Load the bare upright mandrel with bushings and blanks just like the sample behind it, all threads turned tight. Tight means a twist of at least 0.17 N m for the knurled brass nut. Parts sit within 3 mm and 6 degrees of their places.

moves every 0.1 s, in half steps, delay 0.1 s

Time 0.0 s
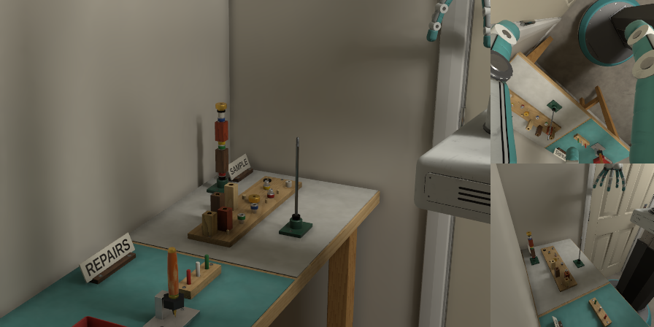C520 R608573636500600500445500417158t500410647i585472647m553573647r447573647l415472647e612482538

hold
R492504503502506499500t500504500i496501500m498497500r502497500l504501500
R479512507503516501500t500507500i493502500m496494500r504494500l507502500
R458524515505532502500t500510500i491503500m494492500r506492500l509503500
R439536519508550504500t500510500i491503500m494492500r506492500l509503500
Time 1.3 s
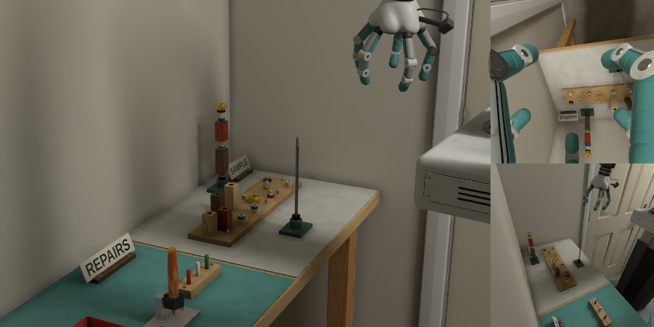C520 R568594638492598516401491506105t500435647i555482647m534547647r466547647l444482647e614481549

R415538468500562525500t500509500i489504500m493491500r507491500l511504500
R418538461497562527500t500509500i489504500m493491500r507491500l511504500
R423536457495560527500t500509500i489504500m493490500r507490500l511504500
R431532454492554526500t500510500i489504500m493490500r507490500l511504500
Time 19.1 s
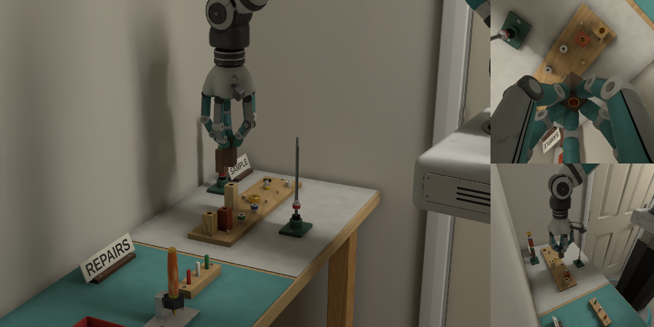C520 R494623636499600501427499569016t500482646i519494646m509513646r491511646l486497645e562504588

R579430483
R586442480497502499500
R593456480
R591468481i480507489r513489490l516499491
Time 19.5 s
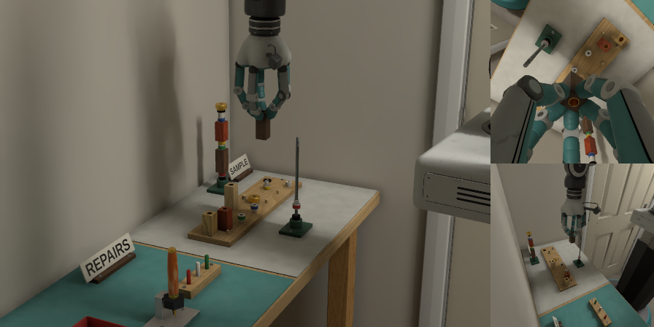C520 R512609632499600500428499570016t500482646i519494646m510513646r491511646l486497646e578492580

R575486484
R552498490
R526502495
hold
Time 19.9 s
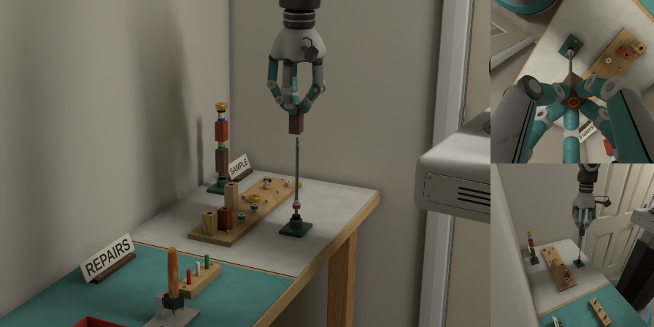C520 R526606629499600500428500570016t500482646i519494646m510513646r491511646l486496645e589486573

Ri480507488r514490490l516499491
hold
R504500501
R505504502498504501500
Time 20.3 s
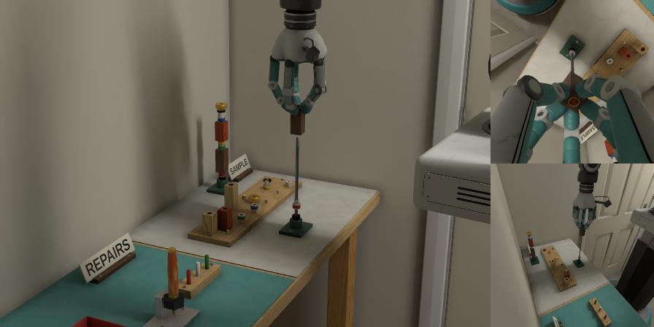C520 R526607629500600500428500570016t500482646i519493646m510513646r491511646l486496645e589486573

R503506503494504502500t500514492m490484488r513491491l516498492
R503508503
R503508501498502501500
R502506499
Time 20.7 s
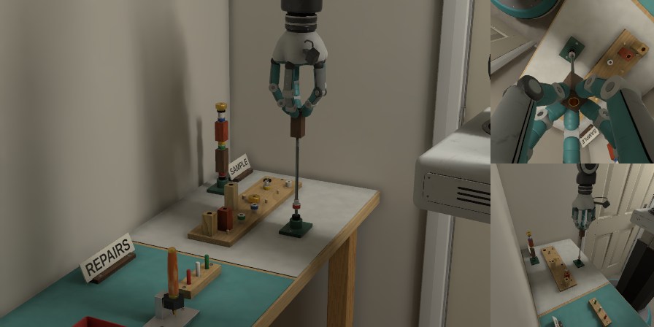C520 R526609629499600497430502571016t500482646i519493646m510513646r491511646l486496646e588487575

R502506499
R504506499i479507488l515497492
R502506499
hold
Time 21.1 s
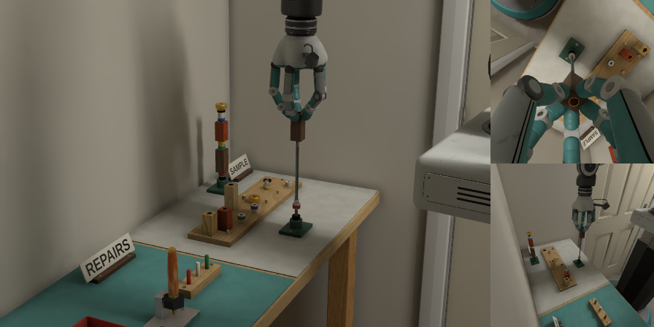C520 R526610629499600497430502572016t500482646i519493646m510513646r491511646l486496646e587487576

Rr513492492
hold
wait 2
R504516501t501515491r513493492l515496492
R504538501
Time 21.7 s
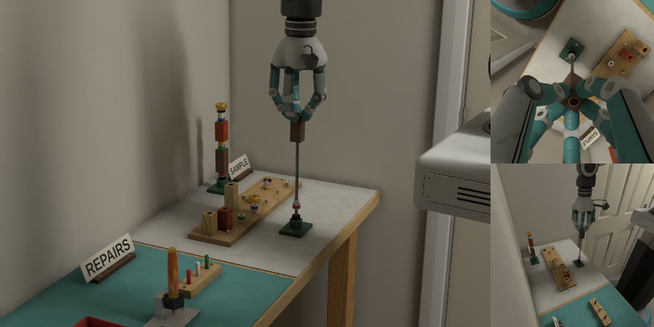C520 R526611629499600497430501572016t500482646i519493646m510513646r491511646l486496646e587487576

R502558499
R502570499
R504578499
R504578501
